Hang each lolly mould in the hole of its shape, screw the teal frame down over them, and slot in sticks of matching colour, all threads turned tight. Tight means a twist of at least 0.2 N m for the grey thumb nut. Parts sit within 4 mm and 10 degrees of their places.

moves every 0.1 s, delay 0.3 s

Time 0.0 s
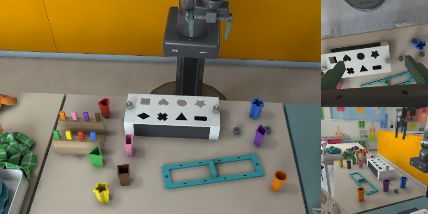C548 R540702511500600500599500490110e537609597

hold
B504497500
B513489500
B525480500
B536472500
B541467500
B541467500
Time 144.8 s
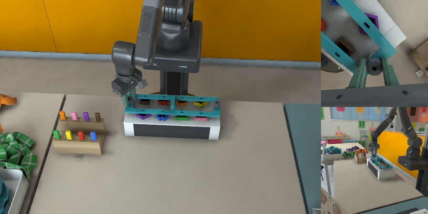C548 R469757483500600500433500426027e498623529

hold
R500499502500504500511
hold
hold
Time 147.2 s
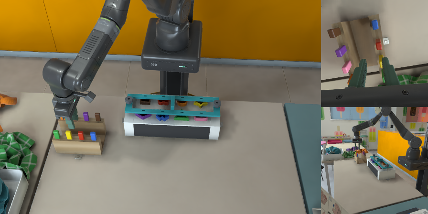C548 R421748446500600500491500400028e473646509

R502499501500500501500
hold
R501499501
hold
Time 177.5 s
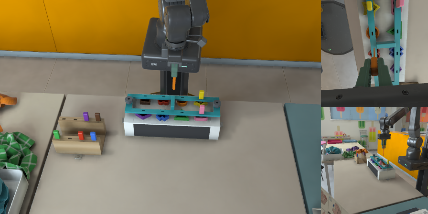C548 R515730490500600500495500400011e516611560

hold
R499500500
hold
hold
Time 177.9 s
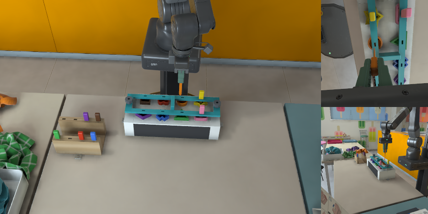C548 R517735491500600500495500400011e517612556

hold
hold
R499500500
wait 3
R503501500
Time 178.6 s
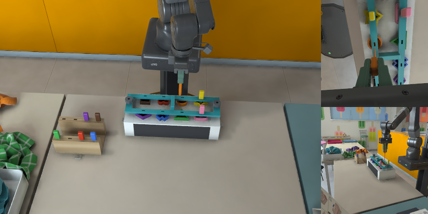C548 R517735490500600500495500400011e517612556

R507503500499501500500
R507505500
R505505500
R502505500
R500505500
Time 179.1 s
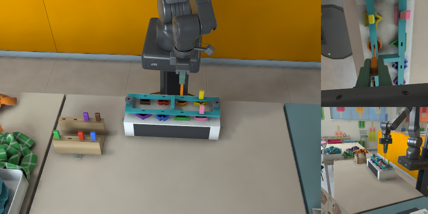C548 R519737490500600500494500400011e518612555

hold
hold
hold
R500506501
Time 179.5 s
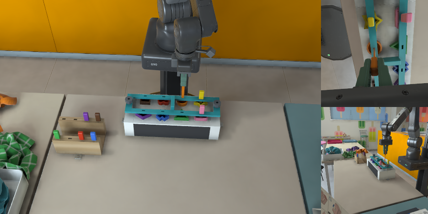C548 R519739490500600499494499400011e519612553

R500514501
R500522501
R500526501
R500525500
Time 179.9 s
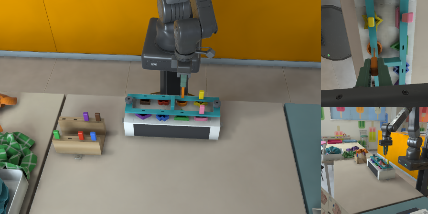C548 R519742490500600500494500400011e519613551

R500521500
R500515501500500500500
R500509501
hold
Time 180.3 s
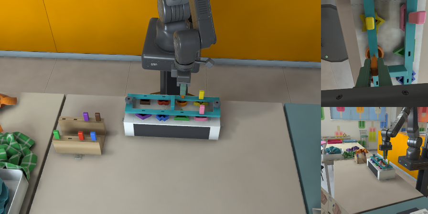C548 R519753490500600500494500400011e522617541

hold
hold
R500500500500500500512
hold
hold
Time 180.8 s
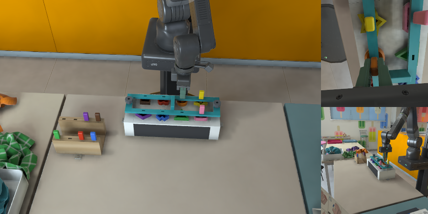C548 R519755490500600500494500400011e523618539

hold
R499495501
R499486501
R499475501
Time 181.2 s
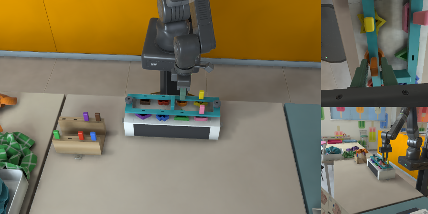C548 R520755490500600500494500400023e523618539

R497465500
R488467497500500500504
R475481492
R461494485
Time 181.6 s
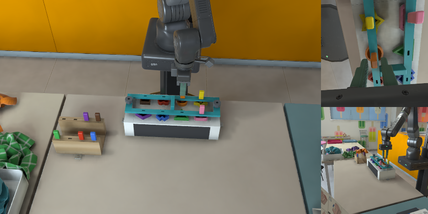C548 R518743489500600499494499400023e520614548

R449499480
R442500479
R440500478
R440500478
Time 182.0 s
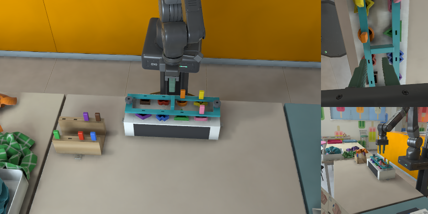C548 R503740483501600500494500400027e514614546

R439501478
R439500478
R440500478
R440500478
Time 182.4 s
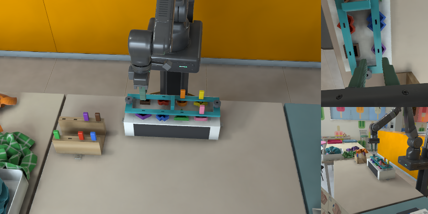C548 R474740472501600500494500400027e503619536

R440500478
R440500478500499501500
R441500478
R441499478
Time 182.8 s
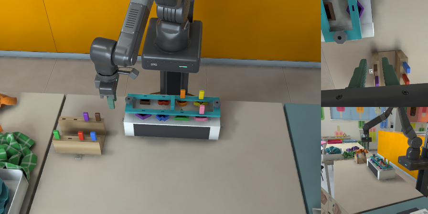C548 R447740461501600500494500400027e491626525

R441499479
R445506480
R453517483
R467523488
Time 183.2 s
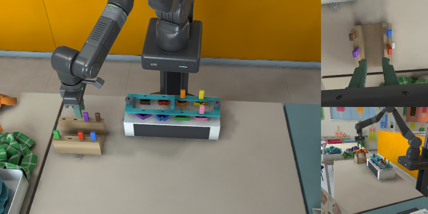C548 R424740452500600500495500400027e476638515

R484522494
R497515499
R501506500
hold
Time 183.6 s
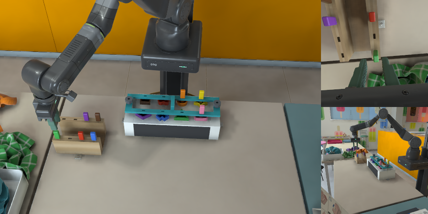C548 R409750446500600501495501400027e466651508

hold
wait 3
R503498502
hold
hold
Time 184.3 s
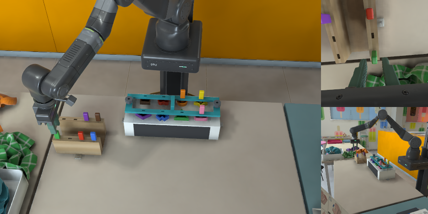C548 R409751446500600500495500400027e466652507

hold
R499505501
R497511501
R497517501
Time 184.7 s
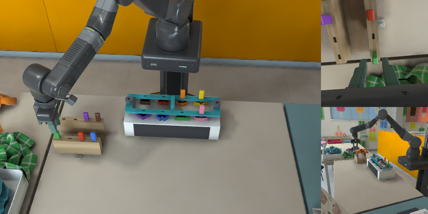C548 R409751446500600500495500400027e466651508

R499520501
R501518501
R501514501
R501507501
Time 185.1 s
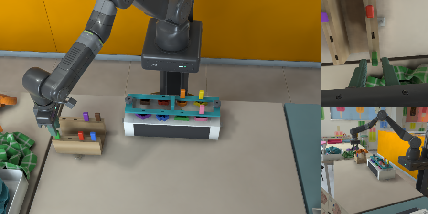C548 R408757446500600500495500400027e464655506

hold
hold
R501499500500500500481
hold
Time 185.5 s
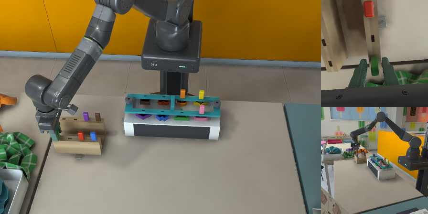C548 R408762446500600500495500400027e463657505

R501499501
hold
hold
hold
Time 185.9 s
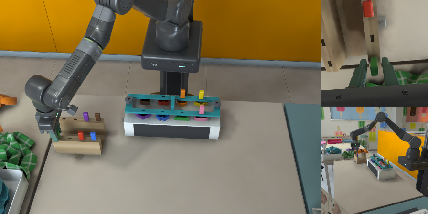C548 R408762446500600500495500400021e463657505

hold
R501499501500500500496
R501499501500500500504
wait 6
R501490500
R501480500
R501467501
R501459501
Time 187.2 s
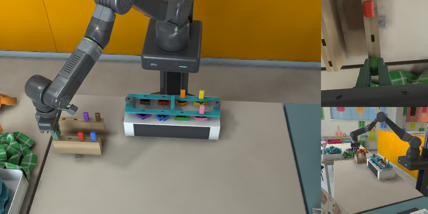C548 R408762446500600500495500400011e464656505

R501456501
R503461501
R514472503
R527484506
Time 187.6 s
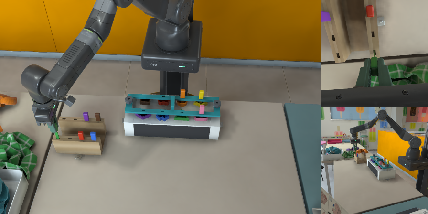C548 R408744446500600500495500400011e466650509

R544491510
R556493513
R562493514
R562494514
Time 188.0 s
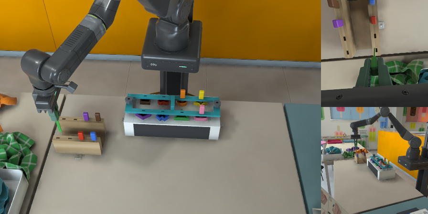C548 R416737448500600500495500400011e474641514

R562495514
R562494515
R563494515
R563494514
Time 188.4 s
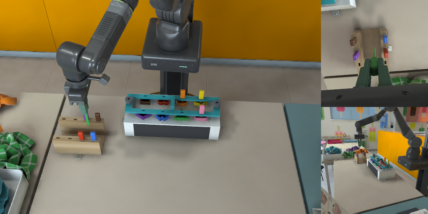C548 R442734454500600500495500400011e489629523

R562494514
R562494514
R562494514
R562495514
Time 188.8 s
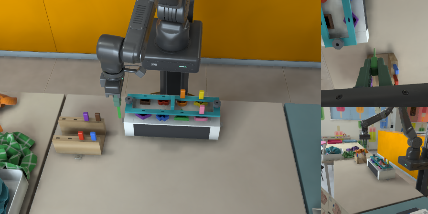C548 R470732461500600500495500400011e502621532

R560495514
R557495514
R547500511
R534507508
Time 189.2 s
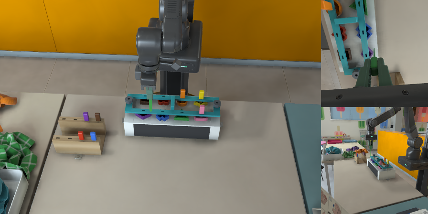C548 R500730468499600500495500400011e513616541

R519514504
R507517502
R501511501
hold
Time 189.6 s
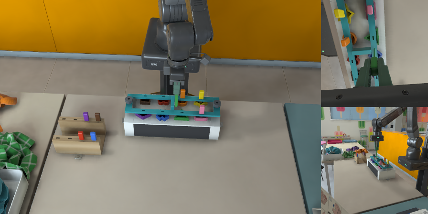C548 R516732472500600500495500400011e518616543

hold
hold
hold
R498500500
hold
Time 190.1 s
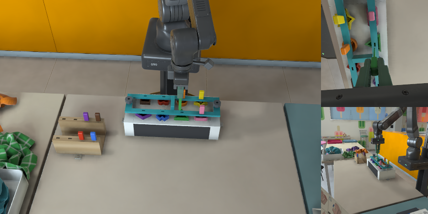C548 R516735472500600500495500400011e519616542

hold
hold
R503501501499501500500
R506503500
R506504500
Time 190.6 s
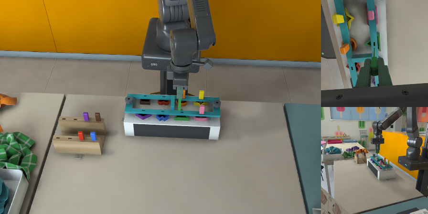C548 R516736472500600500495500400011e519616541

R505505500
R503505501
R501505501
R499503501
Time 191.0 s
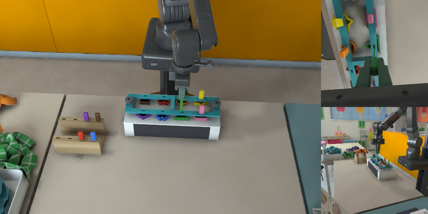C548 R518737471500600500494500400011e520617540

hold
hold
hold
R500506501
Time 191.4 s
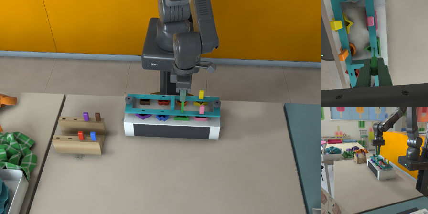C548 R518739471500600500494500400011e520617539

R500514501
R500521501
R500525501
R500525501
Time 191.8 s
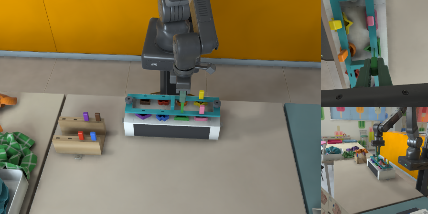C548 R518743471500600500494500400011e520618537

R500521501
R500514501
R499509501
R499504501
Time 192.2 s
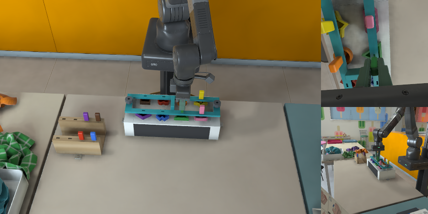C548 R518753471500600500494500400011e522622530

hold
hold
R500500501500500500512
hold
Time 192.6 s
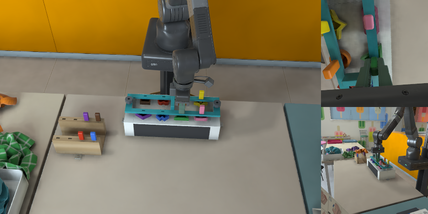C548 R518755471500600500494500400011e522623528

hold
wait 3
R500495501
R500488501
R499478501
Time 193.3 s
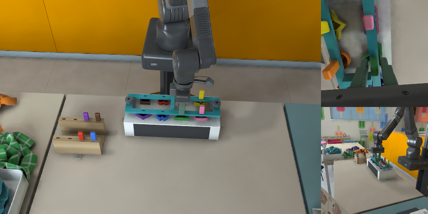C548 R518755471500600500494500400023e523623528

R498467500
R493468499500500500504
R484479496
R471491491
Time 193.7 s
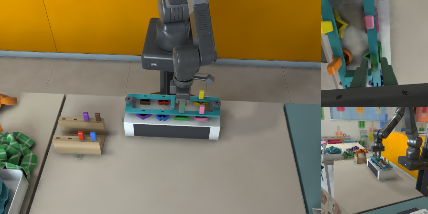C548 R518748471500600500494500400023e521620534

R457499486
R449503484
R446504483
R445504483
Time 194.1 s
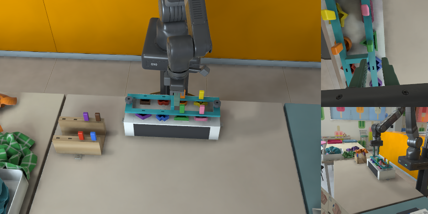C548 R506741467500600500494500400027e515619534

R444503483
R444503483
R445503483
R446503483500499501500
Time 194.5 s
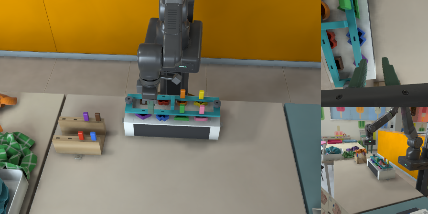C548 R485743460501600500494500400027e505624525

R445503483
R447506484
R451509485
R464511489
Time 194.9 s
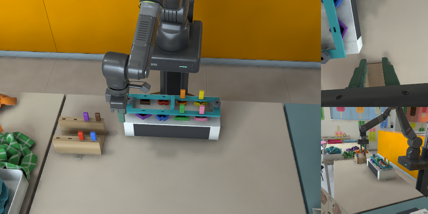C548 R461744451500600500495500400027e493632517

R480512494
R493510498
hold
hold
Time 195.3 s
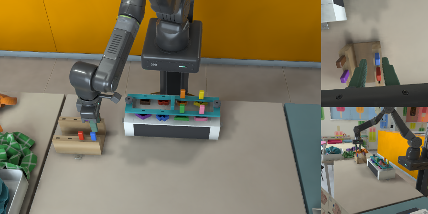C548 R442749445500600500495500400027e484640510

hold
hold
hold
hold
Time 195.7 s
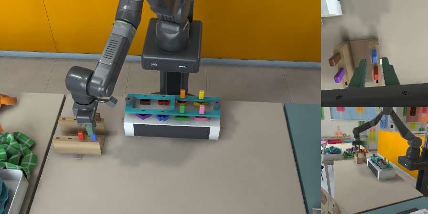C548 R441751445500600500495500400027e483641509

R502499501
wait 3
R500505500
R500512500
R501518501
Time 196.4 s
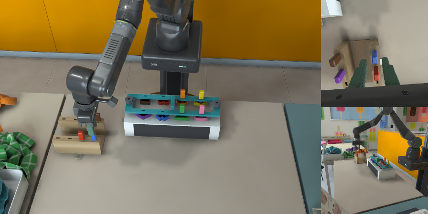C548 R441751445500600500495500400027e484641509

R501520501
R501518501
R501514501
R501507501
